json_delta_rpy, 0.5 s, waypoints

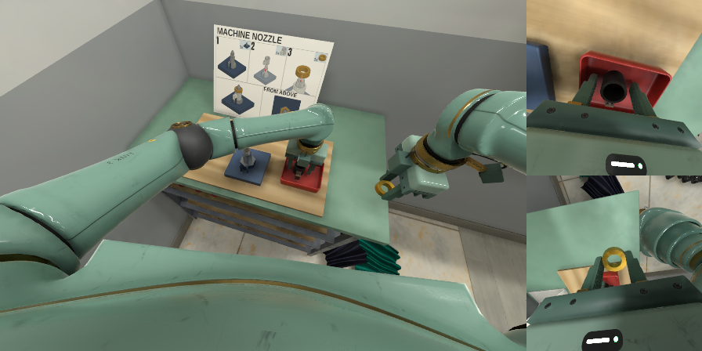R 347 -269 166, 1 0 -100, -99 12 -1, 38. L 460 -82 38, 1 1 -100, -18 -98 -1, 57. Base. Camera 135 7 546, 48 5 -87, 11 -99 0

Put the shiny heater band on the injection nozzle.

{"right": {"position": {"x": 0.0, "y": 0.0, "z": 0.2}, "grip": 0.26}, "left": {"position": {"x": 0.2, "y": 1.8, "z": 31.6}, "rotation": {"roll": 0.1, "pitch": 0.0, "yaw": 0.0}}}
